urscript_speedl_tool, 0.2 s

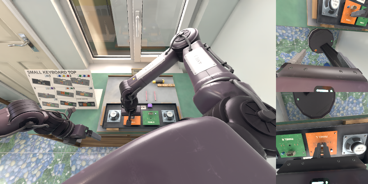R -37 660 258, 1 100 1, -100 1 -1, 8. L -243 558 103, 35 93 -10, 94 -35 1, 110. Base. Head -30 55. Camera 732, 0 82 57, 100 0 0

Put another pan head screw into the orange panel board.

speedl(in_tool([0.001, -0.002, 0.013, -0.04, 0.05, 0.00]), a=5) # right
rq_move(255) # right
speedl(in_tool([0.000, 0.000, 0.000, 0.00, 0.00, 0.00]), a=5) # left
rq_move(0) # left
set_base([0.000, 0.000, 0.00])
set_head([0.00, 0.00])
